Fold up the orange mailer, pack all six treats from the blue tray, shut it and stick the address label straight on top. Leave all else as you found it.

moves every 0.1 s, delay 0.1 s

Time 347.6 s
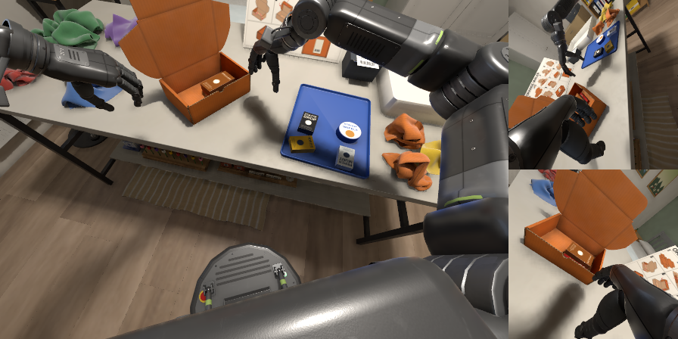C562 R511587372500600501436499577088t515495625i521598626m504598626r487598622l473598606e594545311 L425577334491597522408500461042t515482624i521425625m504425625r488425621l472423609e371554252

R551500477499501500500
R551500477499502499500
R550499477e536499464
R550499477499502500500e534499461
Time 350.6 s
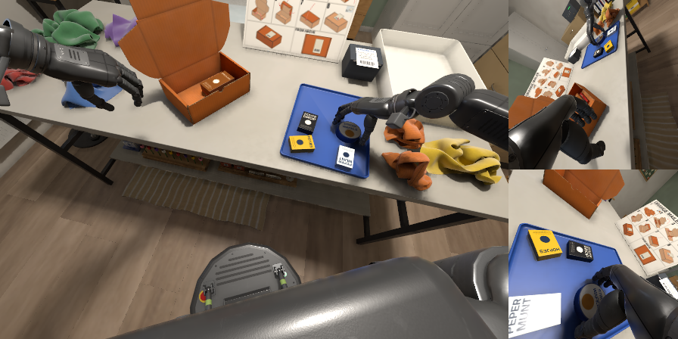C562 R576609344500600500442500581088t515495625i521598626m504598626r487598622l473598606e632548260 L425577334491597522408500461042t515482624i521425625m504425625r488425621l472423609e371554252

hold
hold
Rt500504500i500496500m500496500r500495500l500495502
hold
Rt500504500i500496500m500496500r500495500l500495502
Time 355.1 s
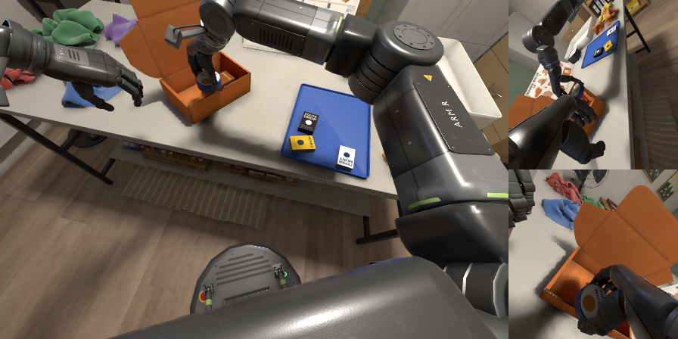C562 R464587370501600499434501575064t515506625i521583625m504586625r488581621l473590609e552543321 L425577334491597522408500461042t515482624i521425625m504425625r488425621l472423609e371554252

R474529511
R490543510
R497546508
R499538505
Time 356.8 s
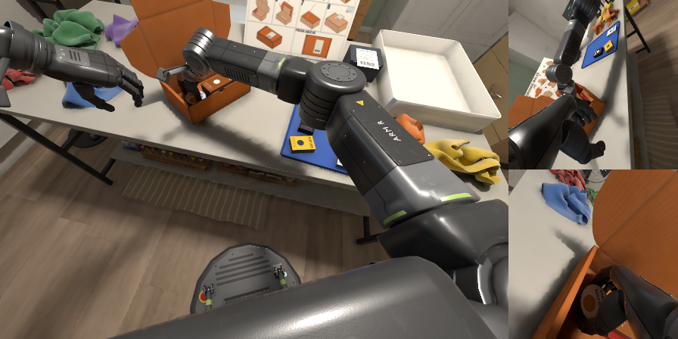C562 R451610377500600500433500575064t514506625i521583625m504586625r488581621l473590609e535556319 L425578334491597522408500461042t515482624i521425625m504425625r488425621l472423609e372554252

Rt500509500i500496500m500497500r500499500
Rt501500500i500500501m500499500r500499500
Rt500499500i500501500m500501500r500501500l500501500
Rt500499500i500502500m500502500r500502500l500502499
Rt499499500i500502499m500503500r500503500l500503499
Rt499498500i500503500m500503500r500503500l500504499
Rt500492500i500511500m500508500r500513500l500507497
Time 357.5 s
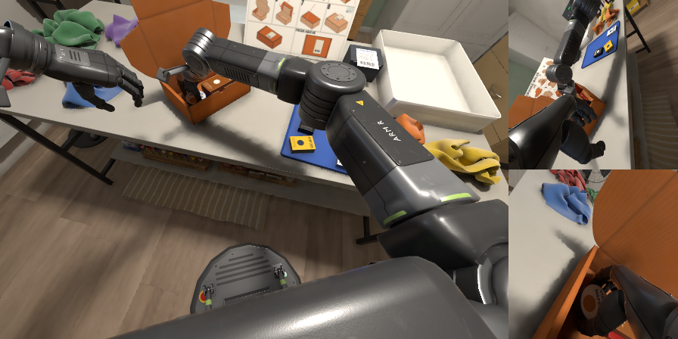C562 R451610377500600500433500575069t515503624i521586625m503589625r487584621l473591609e535556319 L425578334491597522408500461042t515482624i521425625m504425625r488425621l472423609e372554252

Rt500491500m500510500r500515500l500508497
Rt501494500i500510500r500511500l499507497
Rm501504500r500505500
hold
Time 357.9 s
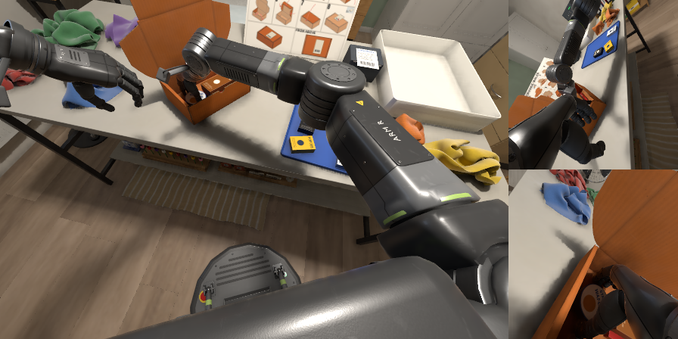C562 R451610377500600500433500575090t515494624i521599626m504599625r487599622l472599605e535556319 L425578334491597522408500461042t515482624i521425625m504425625r488425621l472423609e372554252

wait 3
R502491498
R502477498e502487502
R504461495e506478503
R508451491e512473504
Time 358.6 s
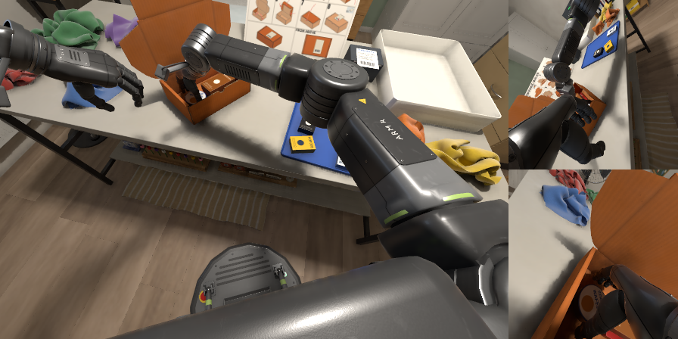C562 R451607376500600500433500575090t515494624i521600626m504599625r487599622l472600605e536554319 L425578334491597522408500461042t515482624i521425625m504425625r488425621l472423609e372554252

R518452488500502500500
R531464486500506500500
R543479487500511500500
R552490487499516500500
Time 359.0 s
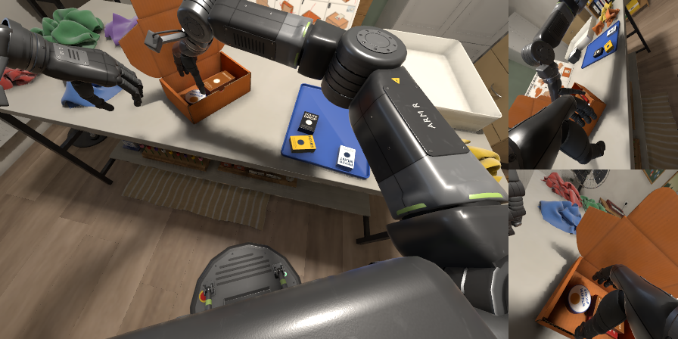C562 R456590373500600501435500576090t515494624i521600626m504599625r487599622l472600605e546544321 L425577334491597522408500461042t515482624i521425625m504425625r488425621l472423609e372553252

R556497488499518500500e549493497
R558499488499518500500
R558499488499518500500
R559500487499518499500
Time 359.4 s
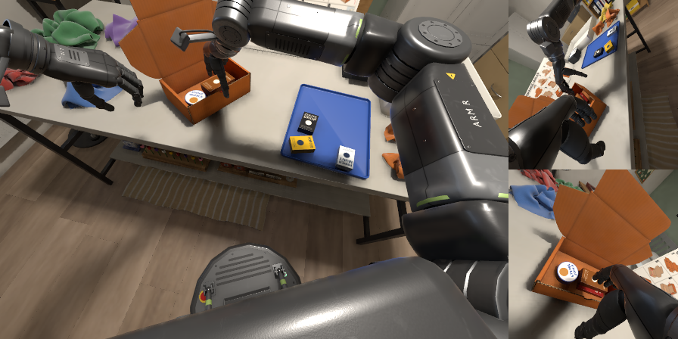C562 R476587368500600501453499588090t515494624i521600626m504599625r487599622l472600605e566541320 L425577334491597522408501461042t515482624i521425625m504425625r488425621l472423609e371554252

R558499488499519499500e542497488
R557499488500519500500e540497486
R556500488500520500500e537498485
R555500489499520499500e532500485
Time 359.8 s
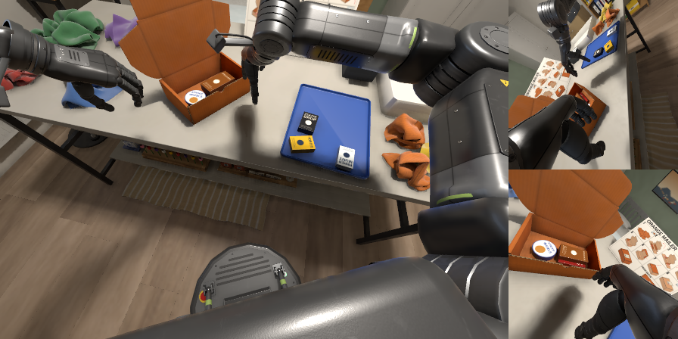C562 R502586363500600501481499598090t515494624i521600626m504599625r487599622l472600605e584540315 L425578334491597522408500461042t515482624i521425625m504425625r488425621l472423609e371554252

R554500489499521499500e530499484
R553500489499521500500
R553501489500521500500
R554501489500521499500
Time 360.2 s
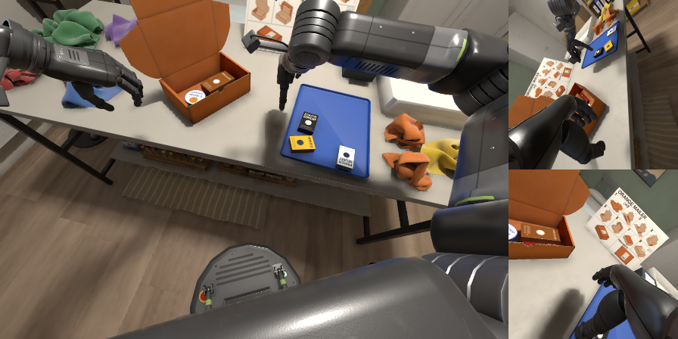C562 R521587359500600500506500600090t515494624i521600626m504599625r487599622l472600605e597540308 L425577334491597522408500461042t515482624i521425625m504425625r488425621l472423609e371554252

R547508490499518499500
R533521492499513500500
R519525495499508500500
R507514498
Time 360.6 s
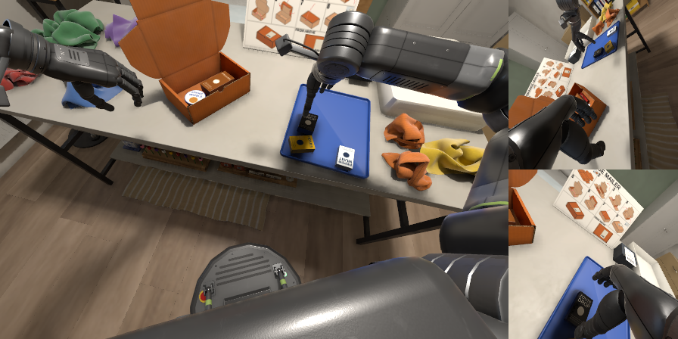C562 R542591354500600500534500594090t515494624i521600626m504599625r487599622l472600605e607543301 L425577334491597522408500461042t515482624i521425625m504425625r488425621l472423609e371554252

hold
hold
R500499499
hold
hold
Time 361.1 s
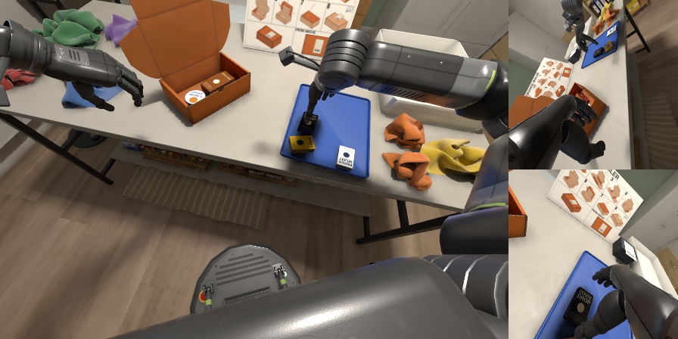C562 R544595354500600500536500593090t515494624i521600626m504599625r487599622l472600605e608545300 L425577334491597522408500461042t515482624i521425625m504425625r488425621l472423609e371554252

hold
R499500500
hold
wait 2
R500513498e499502501
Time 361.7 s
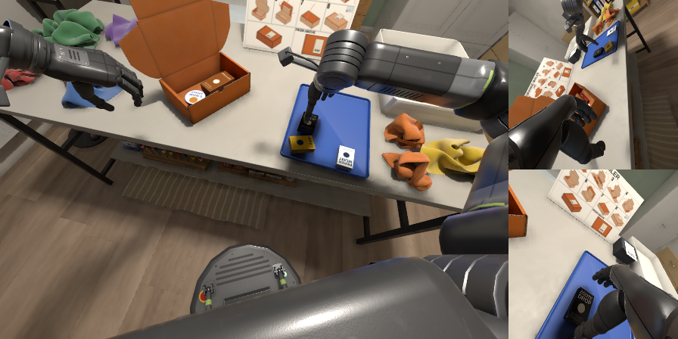C562 R544595354500600500536500593090t515494624i521600626m504599625r487599622l472600605e608545300 L425577334491597522408500461042t515482624i521425625m504425625r488425621l472423609e371554252

R500526497500501500500i500499500e497507502
R500530498e498510502
R500522499501501500500
R500518499
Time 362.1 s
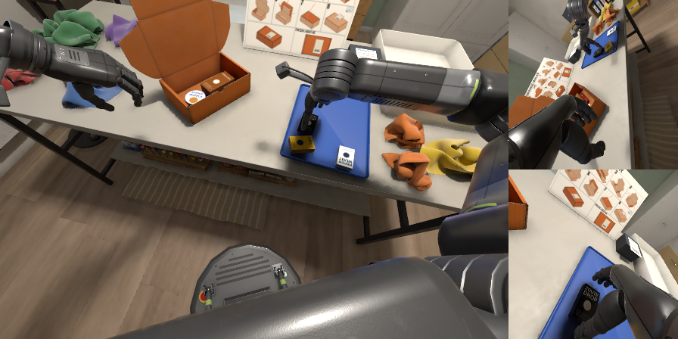C562 R544603354500600499537501593089t515494624i521599626m504599625r487599622l472600605e608547301 L425577334491597522408500461042t515482624i521425625m504425625r488425621l472423609e371554252

R500514499
R500509499
R500503499
hold
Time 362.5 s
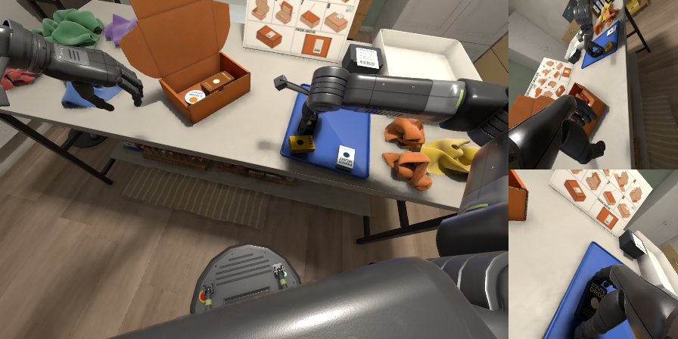C562 R544610354500600500538500593089t515494624i521598626m504599625r487599622l472600605e607550301 L425577334491597522408500461042t515482624i521425625m504425625r488425621l472423609e371554252

hold
Rt500505500i500496500m500495500r500495500l500496502
hold
Ri500496500m500495500r500495500l500496502
Rt500504500i500497500m500495500r500495500l500496502
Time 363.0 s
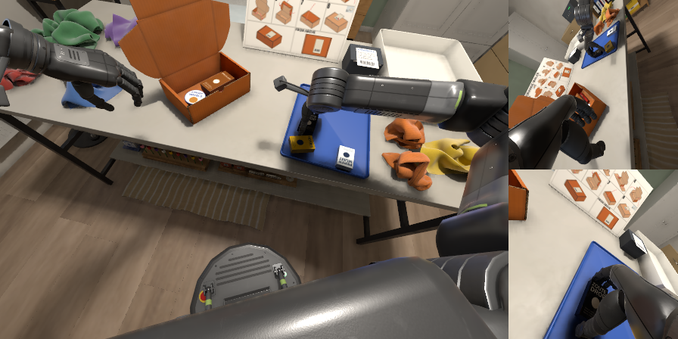C562 R544610354500600500538500593082t515498625i521595626m504596625r487596622l472597606e607550301 L425577334491597522408500461042t515482624i521425625m504425625r488425621l472423609e371554252

Rt500504500i500497500m500495500r500495500l500496502
Rt500504500i500497500m500495500r500495500l500496502
Rt500504500i500497500m500495500r500495500l500496501
Rt500499500i500497500m499500500r500499500l500495501
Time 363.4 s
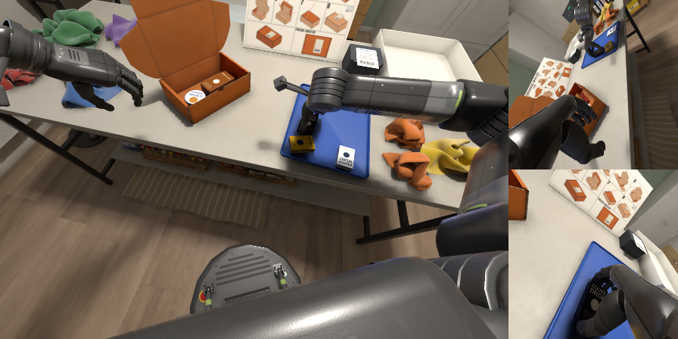C562 R544610354500600500538500593074t515502625i521591626m504590625r487590622l472591608e607550301 L425577334491597522408500461042t515482624i521425625m504425625r488425621l472423609e371554252

Ri500496500m500501500r500501500l500495500
Rl500495500
Rt500504500i500501500m500499500r500499500l500501500
Rt500511501i500498500m500497500
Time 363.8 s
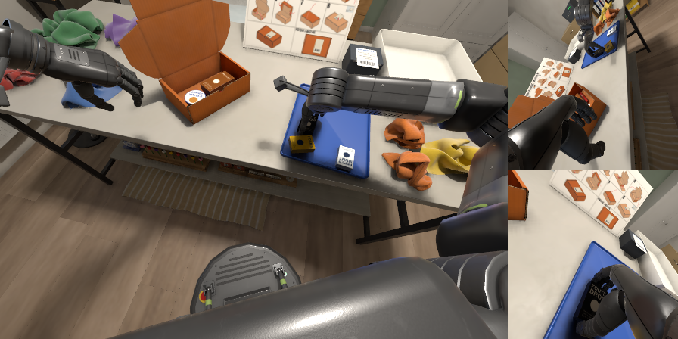C562 R544610354500600500538500593074t515500624i521589626m504590626r487590622l472584609e607550301 L425577334491597522408500461042t515482624i521425625m504425625r488425621l472423609e371554252

Rt500518500i499494500m500495499r500498500
Rt500518500i499491500m500495499r500497500
R500491499i500490500m500494499l500499500
R500477499
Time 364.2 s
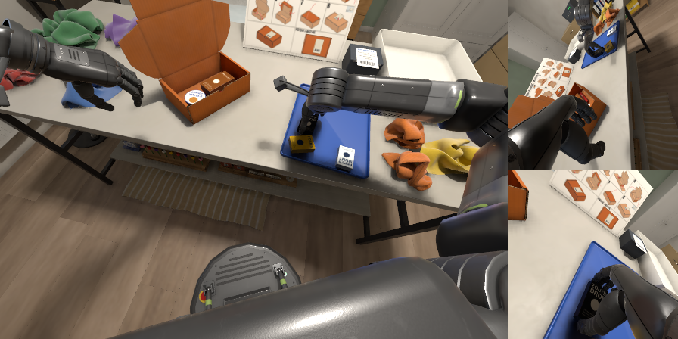C562 R544610354500600500538500593070t516504625i521589626m504589625r487589622l472587609e607550301 L425577334491597522408500461042t515482624i521425625m504425625r488425621l472423609e371554252

R500461499i500490500m500494500
R500451499e501481499
R489457501500495500500e494481504
R470474506500488500500e483487513
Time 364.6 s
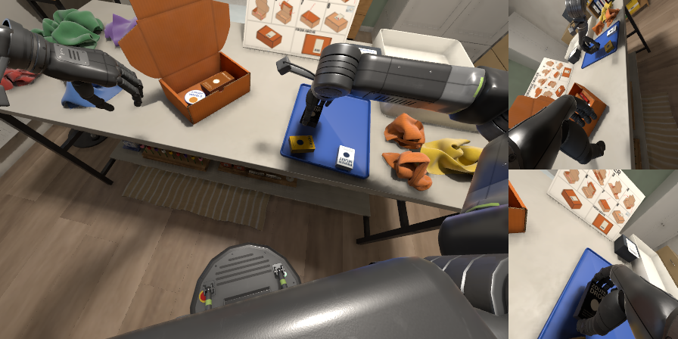C562 R543599354500600500538500593070t516504625i521589625m504589625r487589622l472586609e608545300 L425577334491597522408500461042t515482624i521425625m504425625r488425621l472423609e371554252

R455489509499483500500
R450494510500481499500
R450494510500480500500
R451494509500480500500
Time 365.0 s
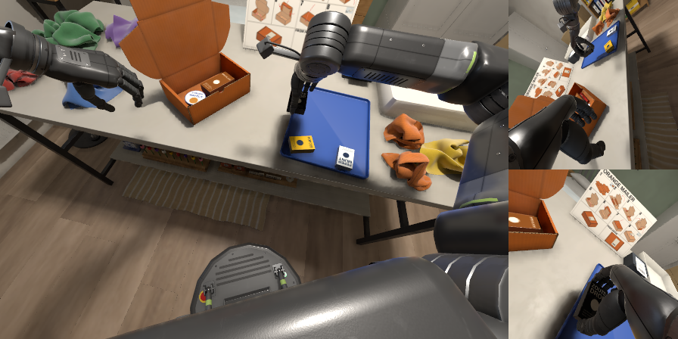C562 R531590357500600499521501598070t516504625i521589625m504589625r487589622l472586609e599542307 L425578334491597522408500461042t515482624i521425625m504425625r488425621l472423609e371554252

R452494508500481501500e470496516
R451494509501481501500e469496515
R450495510501481501500e468498514
R449496510501481500500e463500514
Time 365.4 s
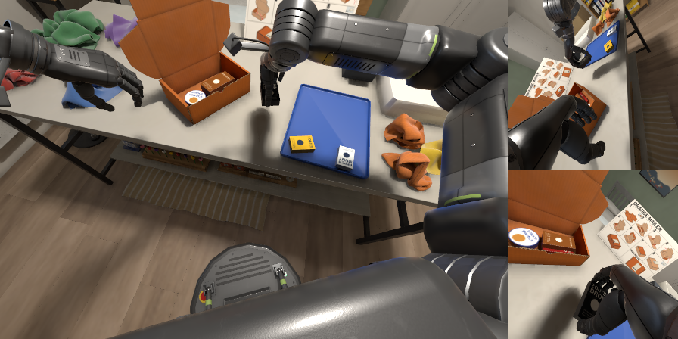C562 R508588361501600499490501599070t516504625i521589625m504589625r487589622l472586609e587540314 L425577334491597522408500461042t515482624i521425625m504425625r488425621l472423609e371554252

R448497510501482500500e463501512
R447498510500482501500e459502511
R447499511500483501500
R448499511501483501500
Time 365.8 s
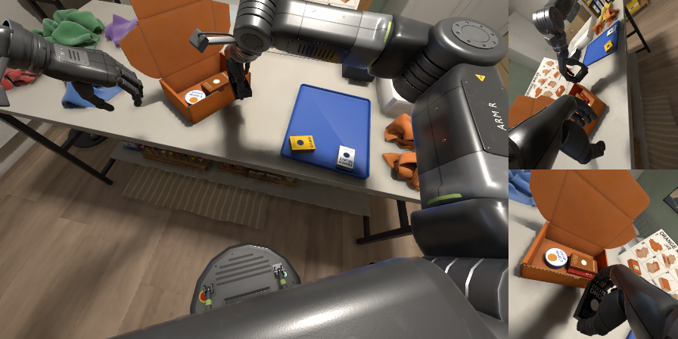C562 R486587366501600500464501593070t516504625i521589625m504589625r487589622l472586609e571540319 L425577334491597522408500461042t515482624i521425625m504425625r488425621l472423609e371554252

R447499510501483501500
R448499510501483501500t499517499
R451505511500485500500
R461516512500489500500
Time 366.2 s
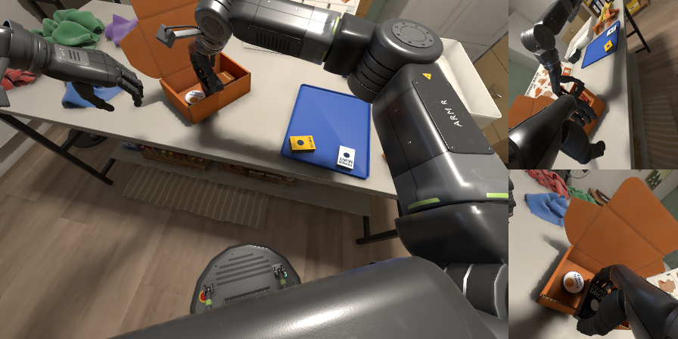C562 R464587371500600500442500582070t516504625i521589625m504589625r487589622l472586609e552543321 L425577334491597522408500461042t515482624i521425625m504425625r488425621l472423609e371554252

R472527512501493501500e464515496
R485536511501497501500
R494535508
R499527504
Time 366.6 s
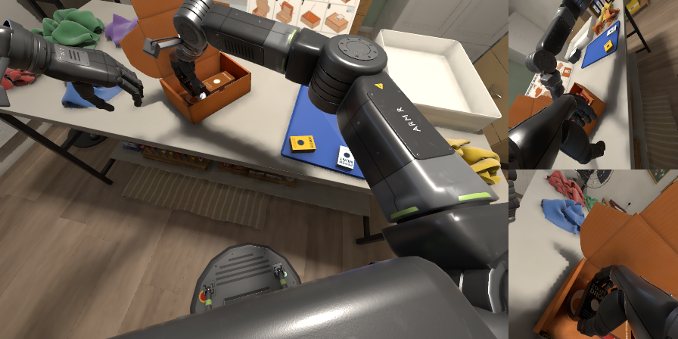C562 R451597375501600500433501574070t515504624i521589625m504589625r487589622l472586609e537548320 L425578334491597522408500461042t515482624i521425625m504425625r488425621l472423609e372554252

R500514501
R501505499
hold
hold
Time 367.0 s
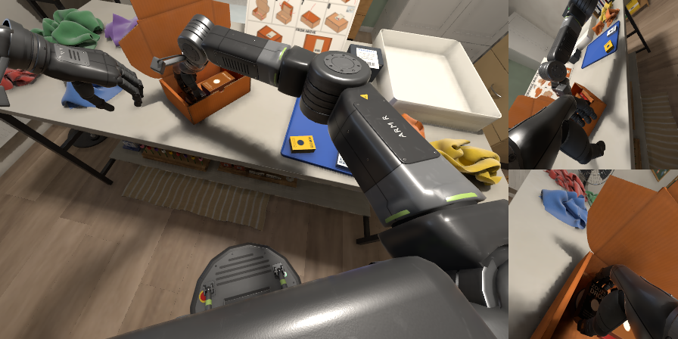C562 R450605377500600500433500574070t515504624i521589625m504589625r487589622l472586609e535553319 L425577334491597522408500461042t515482624i521425625m504425625r488425621l472423609e372554252

hold
hold
hold
R503499499
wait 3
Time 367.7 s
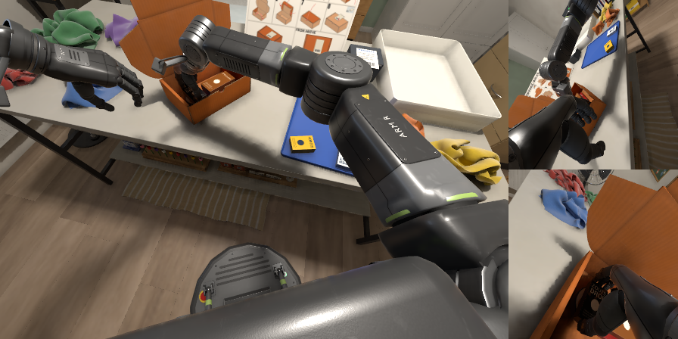C562 R451605377500600500433500575070t515504624i521589625m504589625r487589622l472586609e536553319 L425577334491597522408500461042t515482624i521425625m504425625r488425621l472423609e372554252

Rt500513500i500493500m500496500
Rt500504500i500498500m500499500r500499500
Rt500499500i500501500m500501500r500501500
Rt500499500i500501500m500501500r500502500l500502500
Rt500499500i500502500m500502500r500502500
Rt500498500i500502500m500503500r500503500l500503500
Rt500495500i500506500m500506500r500506500l500506498
R501498499r500506500l500508497
Rl500507497
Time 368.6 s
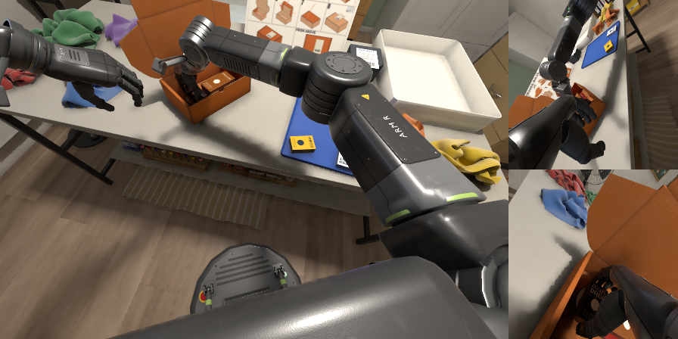C562 R451605377500600500433500575082t515498624i521595625m504595625r487595622l472592608e536553319 L425577334491597522408500461042t515482624i521425625m504425625r488425621l472423609e372554252

hold
hold
hold
R501497499
R502487498
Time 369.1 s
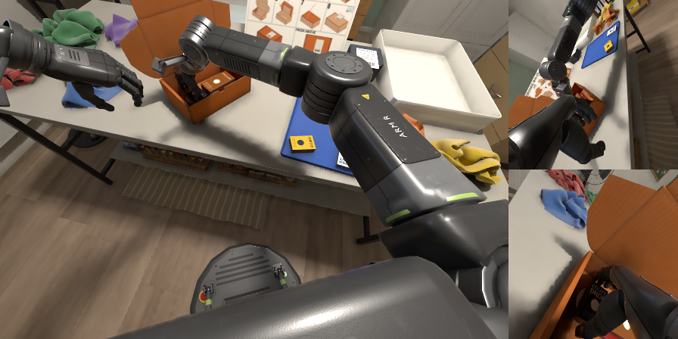C562 R451605377500600500433500575085t515496624i521596625m504596625r487597622l472597606e536553319 L425577334491597522408500461042t515482624i521425625m504425625r488425621l472423609e372554252

R503474497
R508460492
R515456485e521475504
R529467480500504500500
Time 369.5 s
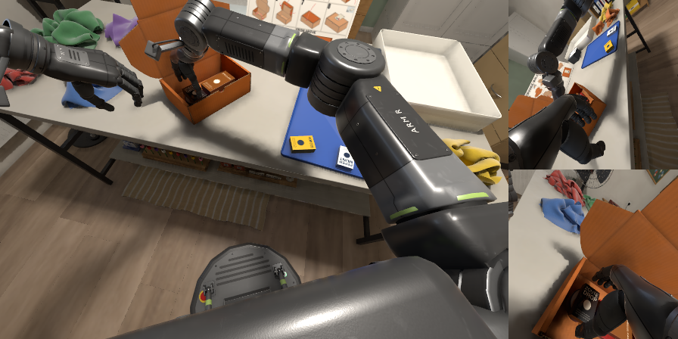C562 R452594374500600500433500575085t515496624i521596625m504596625r487597622l472597606e538549320 L425577334491597522408500461042t515482624i521425625m504425625r488425621l472423609e372554252

R540483478500507500500
R547495477499509500500
R549498476499510500500
R550500475499510500500
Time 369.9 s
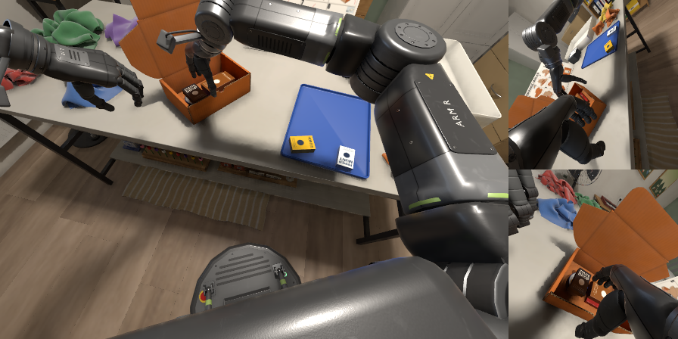C562 R466587367500600501439499580085t515496624i521596625m504596625r487597622l472597606e556542321 L425577334491597522408500461042t515482624i521425625m504425625r488425621l472423609e371554252

R550500475499510500500e547496492
R550499475499510500500e546494489
R550499475499510499500
R550500476499510499500
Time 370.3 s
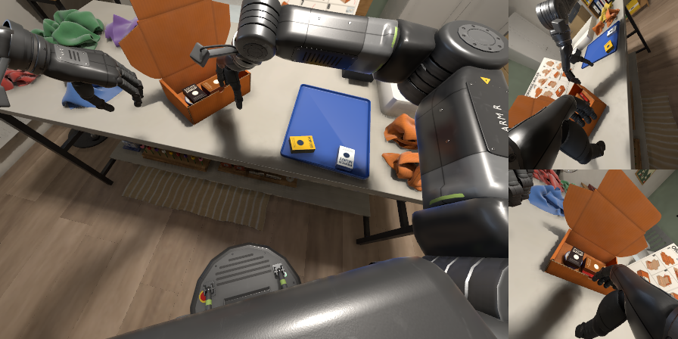C562 R488587356499600501453499588085t515496624i521596625m504596625r487597622l472597606e576541318 L425578334491597522408501461042t515482624i521425625m504425625r488425621l472423609e371554252

R550500476499511499500
R550500476499512500500
R550500475499513500500
R549501475499512500500
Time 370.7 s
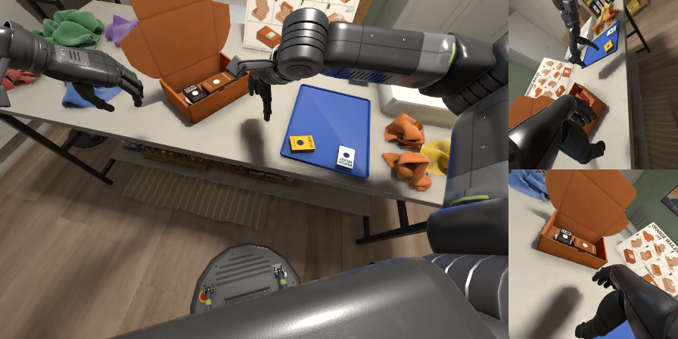C562 R508587346500600501468499595085t515496624i521596625m504596625r487597622l472597606e593541311 L425578334491597522408500461042t515482624i521425625m504425625r488425621l472423609e371554252

R549500475500512499500e538499473
R550500475499513499500e537498470
R547502477499512500500
R536515482499509500500
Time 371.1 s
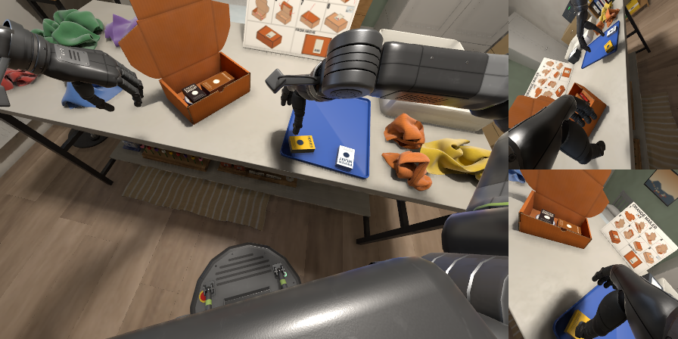C562 R525587337500600501483499598085t515496624i521596625m504596625r487597622l472597606e608541300 L425577334491597522408500461042t515482624i521425625m504425625r488425621l472423609e371554252

R523526488499506499500
R511522494
hold
R500500499
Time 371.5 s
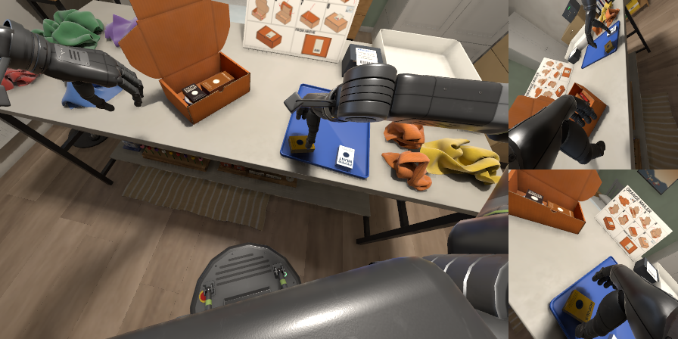C562 R536594332500600500492500600085t515496624i521596625m504596625r487597622l472597606e616545292 L425577334491597522408500461042t515482624i521425625m504425625r488425621l472423609e371554252

hold
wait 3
R499499500
hold
hold
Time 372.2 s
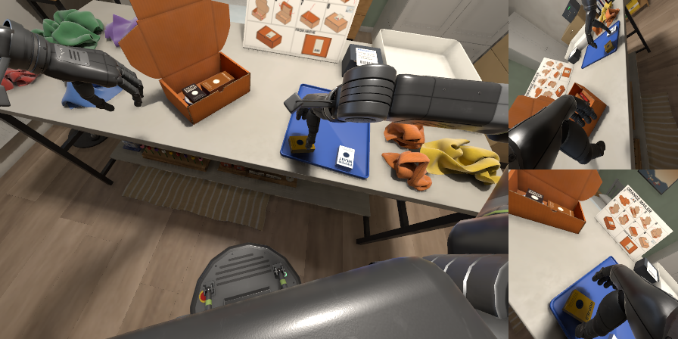C562 R536595332500600499492501600085t515496624i521596625m504596625r487597622l472597606e616545292 L425577334491597522408500461042t515482624i521425625m504425625r488425621l472423609e371554252

R500499499
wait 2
R500504499501501500500t500506500i500494500m500495500r500494500l501491503
R500509499t500511500i500490500m500490500r500489500
R501512498500501500500t500506501i500498501m500499500r500494500l500496502
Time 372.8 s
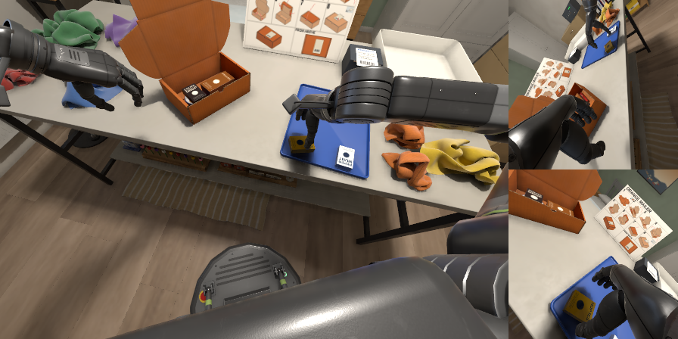C562 R536596332500600500493500600079t515500624i521593625m504594625r487594622l472593608e616545293 L425577334491597522408500461042t515482624i521425625m504425625r488425621l472423609e371554252

R501511498500501500500t500501500i500499500m500499500r500499500l500498501
R501511498500502500500t499500500i500501500m501500500r500498500
R501512499t500507500i500496500m500496500
R501513499500501500500t500501500i500500499m500498500r500498500
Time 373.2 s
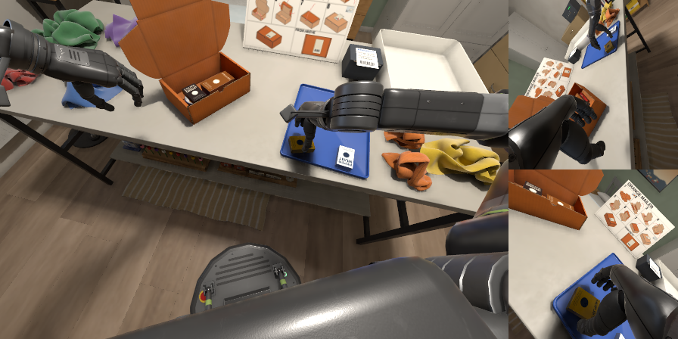C562 R536601332500600500495500600071t515504625i521590626m504590625r487588622l473589609e615548293 L425577334491597522408500461042t515482624i521425625m504425625r488425621l472423609e371554252

R501514499500501500500t500502500i500497500m500496500r500499500
R500516499t500501500i500501500m500499500
R500517499t500509500i500497501m500498500
R500511499t500501500i500499500
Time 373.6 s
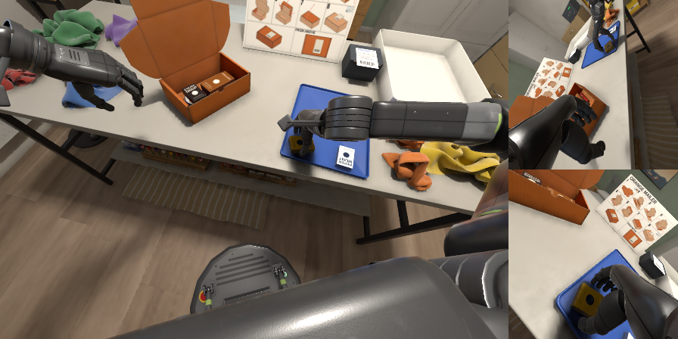C562 R536608332500600500496500600065t515508625i521589626m504587625r487587622l473588609e615550293 L425577334491597522408500461042t515482624i521425625m504425625r488425621l472423609e371554252

Rt500506500i500495500m500497500e499498501
Rt500496500i500499500m500499500
hold
Ri500501500
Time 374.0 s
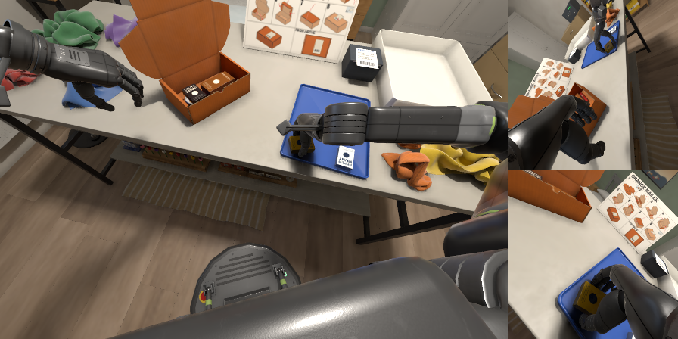C562 R536610332500600500496500600059t515511625i521585626m504585626r487587622l473588609e615551293 L425577334491597522408500461042t515482624i521425625m504425625r488425621l472423609e371554252

Rt500503500i500497500m500495500r500495500l500495500
Rt500503500i500498500
Ri500497500m500495500r500495500l500496500
Rt500503500i500497500m500495500r500495500l500496500
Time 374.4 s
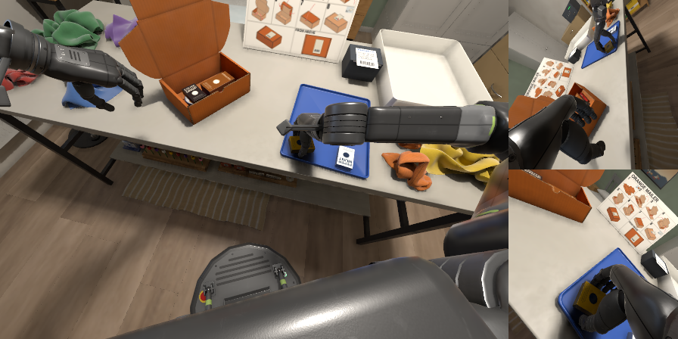C562 R536610332500600500496500600056t515511625i521584626m504581626r487582622l473584609e615551293 L425578334491597522408500461042t515482624i521425625m504425625r488425621l472423609e371554252

Rt500503500m500495500r500495500l500496500
Rt500503500i500496500m500495500r500495500l500496500
Rt500504500i500495500m500494500r500495500l500496500
Rt500499500i500495500m500500499r500495500l500496500
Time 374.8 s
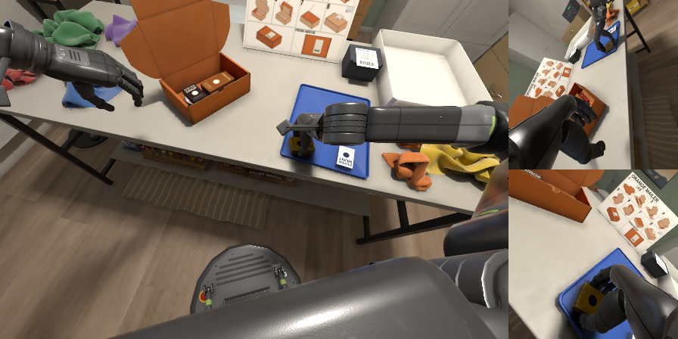C562 R536610332500600500496500600051t515513625i521581626m504577626r487577622l473579609e615551293 L425578334491597522408500461042t515482624i521425625m504425625r488425621l472423609e371554252

Ri500494499r501500500l500496500
Ri500493499l500496500
Rr500501500l500496500
Rt500506499i500499500m500499500r500499500l500498500
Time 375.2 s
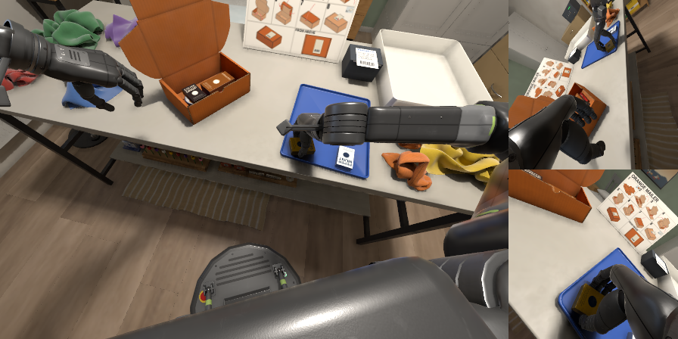C562 R536610332500600500496500600049t515511625i521573625m504577625r488576622l473574609e615551293 L425577334491597522408500461042t515482624i521425625m504425625r488425621l472423609e371554252

Rt501514498i500497499m500497500
Rt501520497i500493498m500496499r500498499
R500491499i500490498m500496499r500497499
R500477499i499488498m500494499l500498500
